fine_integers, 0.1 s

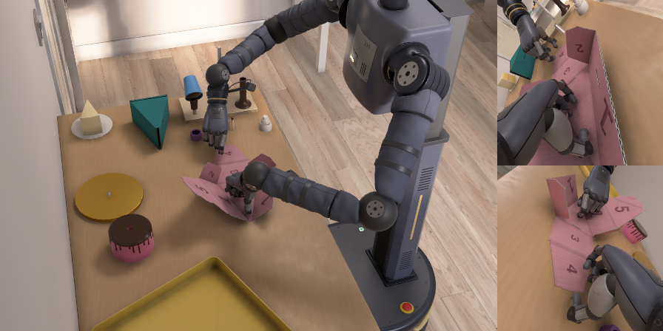R 479 -139 857, 3 8 -100, 31 95 9, 30, tips 16 16 107, 16 78 107, 6 44 75, -10 40 66, -21 39 60. L 481 100 848, 13 -1 -99, 4 100 0, 31, tips 15 -15 107, 16 -79 107, 6 -44 74, -10 -40 66, -21 -39 59. Base. Camera 842 1374 2167, -21 -72 -66, -96 29 0
47912,-13928,85686,4872,30851,1375,3049,1563,1560,10699,1590,7848,10703,612,4371,7452,-989,4021,6646,-2129,3907,5992,48069,10033,84841,630,30077,-52,3080,1546,-1542,10703,1586,-7879,10708,632,-4365,7426,-1036,-3987,6608,-2116,-3925,5942,0,0,0

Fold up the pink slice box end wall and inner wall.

48058,-13948,84575,4841,30872,1356,3023,1537,1537,10707,1575,7851,10696,540,4372,7399,-993,4023,6664,-2104,3908,5999,47976,10013,83960,646,30148,232,3609,1525,-1486,10692,1479,-8848,11067,633,-4362,7357,-1046,-3993,6557,-2105,-3931,5953,0,-1,-3
